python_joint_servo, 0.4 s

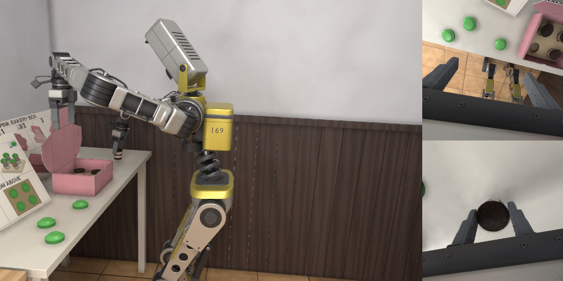R joints 73 72 -87 96 76 -68 37, 463 -407 68, 20 -3 -98, -17 -99 0, 50. L joints 118 38 -98 87 -68 101 -131, 466 188 335, 0 0 -100, 0 -100 0, 110. Torso joints 413. Base. Camera -85 1388 602, 3 -97 -24, -100 -4 4
right.servo_j([1.275, 1.255, -1.513, 1.676, 1.329, -1.186, 0.637])
right.gripper.move(0.050)
left.servo_j([2.065, 0.663, -1.706, 1.513, -1.192, 1.764, -2.279])
left.gripper.move(0.110)
torso.move(0.413)
base.move(0.000, 0.000, 0.000)

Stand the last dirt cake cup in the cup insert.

right.servo_j([1.360, 1.168, -1.444, 1.832, 1.324, -1.381, 0.819])
right.gripper.move(0.040)
